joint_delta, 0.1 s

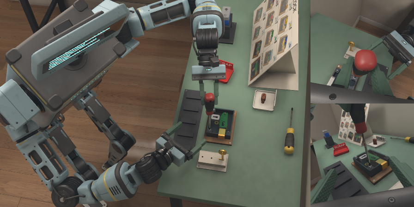R joints 83 11 -47 88 -81 49 -48, 548 121 941, 2 99 -14, 100 -2 0, 100. L joints 132 63 -78 112 -80 59 3, 559 210 1049, 49 -55 -67, -75 -66 0, 33. Torso joints 324. Base. Camera 1153 -528 2355, -45 38 -81, 73 68 -9

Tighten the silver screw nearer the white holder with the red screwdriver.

R501499500498501501499500 L496498497498500500492468 B500500500
